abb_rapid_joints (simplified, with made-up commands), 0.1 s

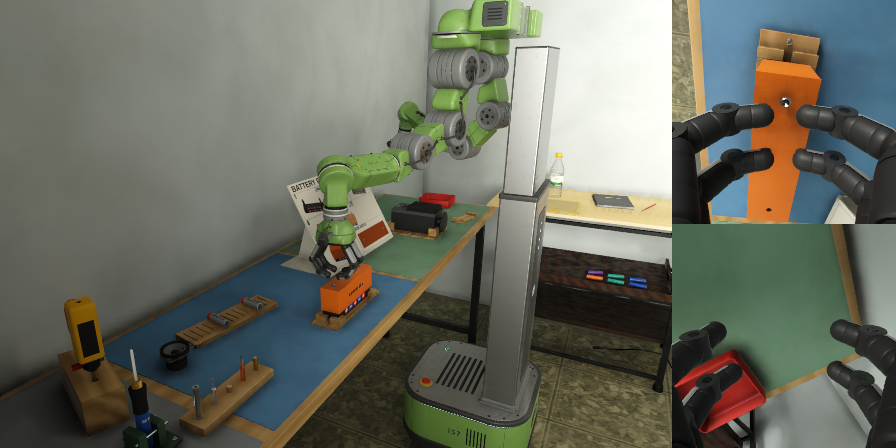R joints 19 -16 48 86 52 -137 53, 466 -327 167, 17 -5 -98, 92 -34 18, 77, tips 18 -51 147, 18 42 144, -18 43 145, -18 -43 145. L joints 77 11 52 31 38 -115 148, 198 690 110, 1 -1 -100, 99 12 0, 14, tips 18 15 131, 18 -15 131, -18 -15 130, -18 15 131. Torso joints 786. Base. Camera -357 1649 599, 48 -82 -30, -87 -50 -2
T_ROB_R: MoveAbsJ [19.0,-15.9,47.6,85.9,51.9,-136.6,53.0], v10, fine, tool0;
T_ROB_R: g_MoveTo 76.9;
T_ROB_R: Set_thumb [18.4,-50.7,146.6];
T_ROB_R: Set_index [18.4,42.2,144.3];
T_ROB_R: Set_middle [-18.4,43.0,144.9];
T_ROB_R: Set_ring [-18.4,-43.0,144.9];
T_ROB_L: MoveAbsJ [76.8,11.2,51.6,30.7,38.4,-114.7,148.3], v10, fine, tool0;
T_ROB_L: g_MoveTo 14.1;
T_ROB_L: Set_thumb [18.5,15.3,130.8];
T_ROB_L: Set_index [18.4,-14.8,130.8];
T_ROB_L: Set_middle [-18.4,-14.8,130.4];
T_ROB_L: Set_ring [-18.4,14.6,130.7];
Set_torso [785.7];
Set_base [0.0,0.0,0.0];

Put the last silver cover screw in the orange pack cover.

T_ROB_R: MoveAbsJ [10.7,-14.1,47.3,80.5,51.0,-134.7,52.2], v400, fine, tool0;
T_ROB_R: g_MoveTo 58.4;
T_ROB_R: Set_thumb [18.4,-41.7,144.6];
T_ROB_R: Set_index [18.4,30.2,131.3];
T_ROB_R: Set_middle [-18.4,31.0,130.9];
T_ROB_R: Set_ring [-18.4,-31.0,130.9];
T_ROB_L: MoveAbsJ [76.7,10.4,56.4,31.7,42.8,-122.4,152.7], v300, fine, tool0;
T_ROB_L: g_MoveTo 36.2;
T_ROB_L: Set_thumb [18.5,28.3,131.8];
T_ROB_L: Set_index [18.4,-27.8,130.9];
T_ROB_L: Set_middle [-18.4,-27.8,130.4];
T_ROB_L: Set_ring [-18.4,28.6,130.6];
Set_torso [787.2];
